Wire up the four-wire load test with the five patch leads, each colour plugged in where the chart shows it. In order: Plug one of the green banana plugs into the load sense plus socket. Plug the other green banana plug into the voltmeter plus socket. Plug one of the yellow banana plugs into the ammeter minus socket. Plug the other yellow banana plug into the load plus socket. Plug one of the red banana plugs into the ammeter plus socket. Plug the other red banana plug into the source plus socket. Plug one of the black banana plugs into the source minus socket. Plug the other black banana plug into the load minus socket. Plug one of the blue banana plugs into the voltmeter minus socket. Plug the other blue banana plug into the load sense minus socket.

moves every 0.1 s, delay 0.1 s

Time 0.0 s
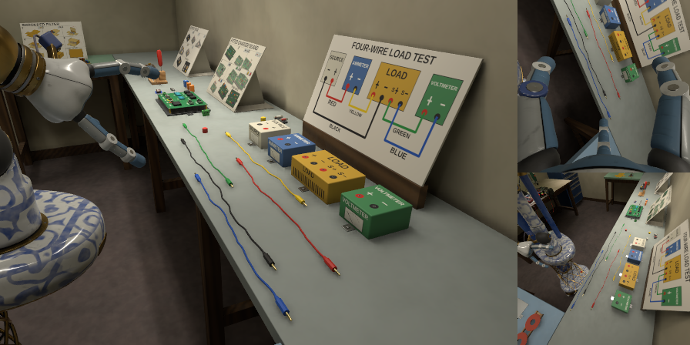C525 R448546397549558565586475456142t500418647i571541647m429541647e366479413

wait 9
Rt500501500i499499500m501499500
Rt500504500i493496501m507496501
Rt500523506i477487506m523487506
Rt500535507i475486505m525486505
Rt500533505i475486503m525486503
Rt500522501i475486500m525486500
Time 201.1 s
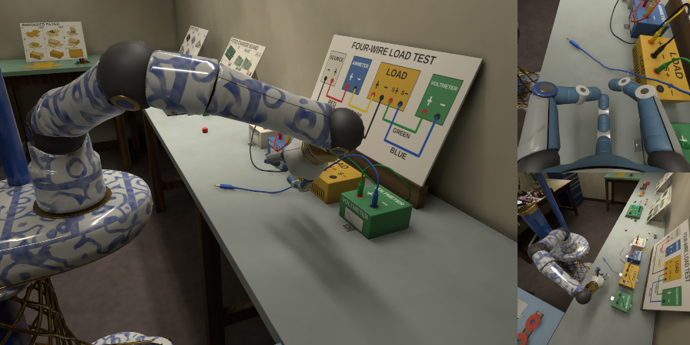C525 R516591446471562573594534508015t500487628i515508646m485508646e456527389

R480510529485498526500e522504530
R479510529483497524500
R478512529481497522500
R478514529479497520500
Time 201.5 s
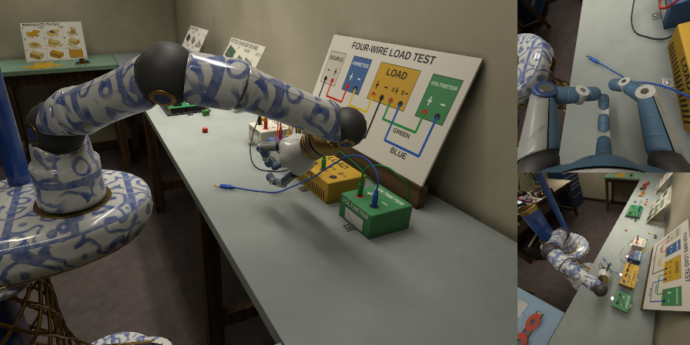C525 R506595458445561558574568499015t500487628i515508646m485508646e465529401

R480515527480498516500
R482516524483498512500
R485514519487499508500
R490510513491499504500
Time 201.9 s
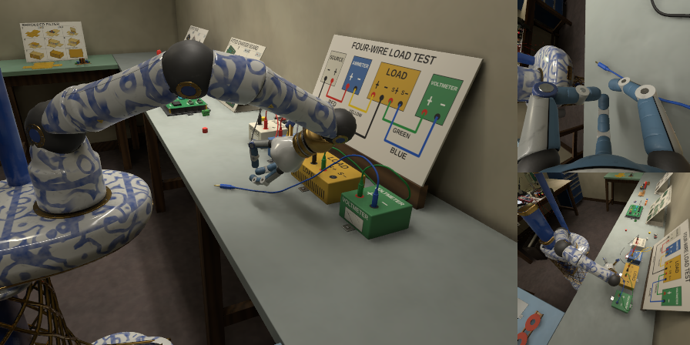C525 R497602468430560539557580481015t500487628i515508646m485508646e472530416

R494506507495499502500
R497503504497500501500
R499501502
R499500501499500500500
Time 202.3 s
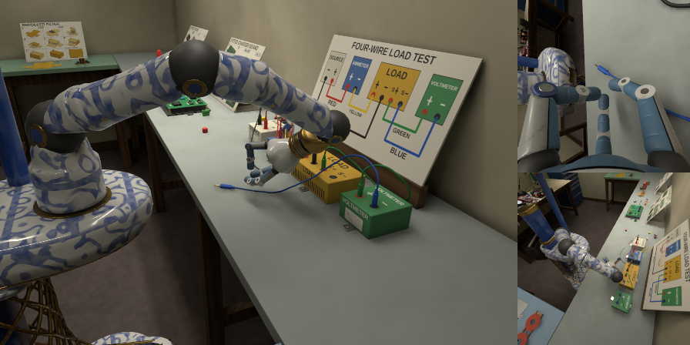C525 R495604471428560534555580475015t500487628i515508646m485508646e473530420

R500500500
hold
hold
hold
R492503504
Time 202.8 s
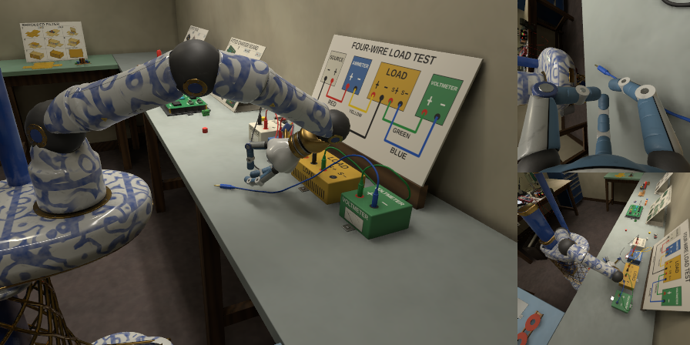C525 R495604471428560534555580474015t500487628i515508646m485508646e473530421

R485508508
R480511511
R479514512
R482516509e500502496
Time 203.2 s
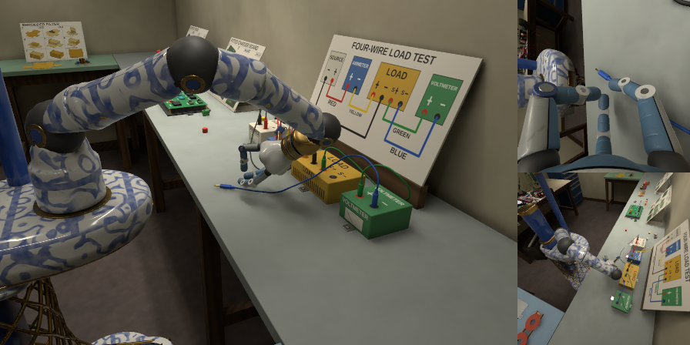C525 R491607474428560534555580474015t500487628i515508646m485508646e472528421

R488517506
R494515503
R497511501
R498506500
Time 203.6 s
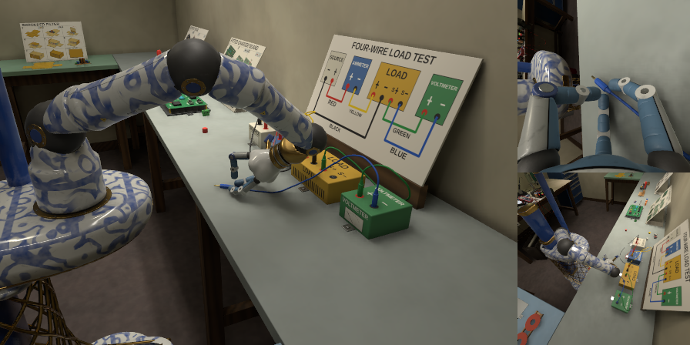C525 R484614477428560534555580475015t500487628i515508646m485508646e473530420

Ri500505502m499505502
Ri500509503m497509504
Ri501514503m496513504
Ri503515504m495517504
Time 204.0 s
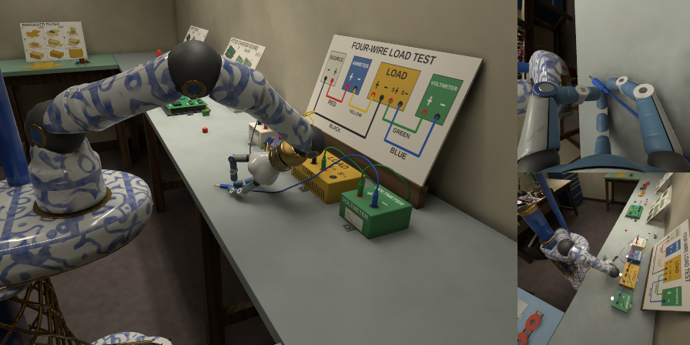C525 R484615477428560534555580475012t500487628i514504646m486505645e473530420

Ri505517503m493518504
Ri506517503m492519504
hold
Rt500494504i496499496m503499496
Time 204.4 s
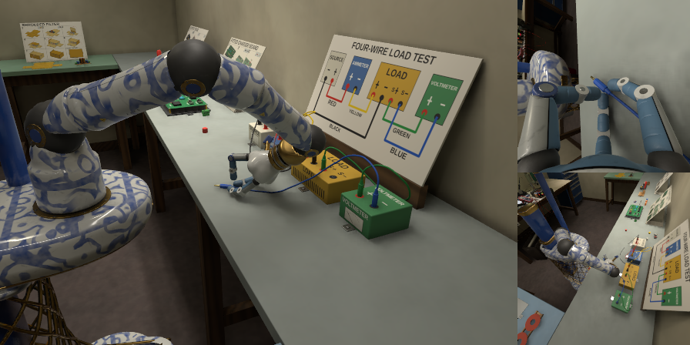C525 R484614477428560534555580475014t500487628i514507646m486507646e473530420

R500507500t500481508i489494487m510494487
R500508500t500480507i489495487
hold
hold
